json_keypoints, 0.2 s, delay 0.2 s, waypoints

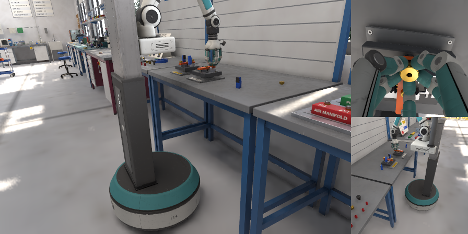R 474 0 912, 0 0 -100, -70 -71 0, 18, tips 0 -17 146, 16 -5 146, 9 14 146, -10 14 146, -17 -6 146. Base. Camera -394 -1323 1150, 37 86 -35, 91 -42 -6
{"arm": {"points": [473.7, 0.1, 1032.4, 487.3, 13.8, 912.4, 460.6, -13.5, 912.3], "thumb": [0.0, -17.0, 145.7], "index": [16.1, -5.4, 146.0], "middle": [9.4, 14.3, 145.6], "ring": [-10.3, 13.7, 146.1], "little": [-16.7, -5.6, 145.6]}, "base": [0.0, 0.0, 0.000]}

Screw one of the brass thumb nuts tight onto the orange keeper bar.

{"arm": {"points": [473.9, 0.1, 1032.8, 485.3, 2.7, 912.8, 462.4, -2.5, 912.8], "thumb": [0.0, 0.6, 135.5], "index": [-8.1, 4.4, 129.0], "middle": [-4.3, -6.0, 129.7], "ring": [4.1, -8.3, 129.1], "little": [7.5, 1.8, 129.6]}, "base": [0.3, 0.1, -0.001]}
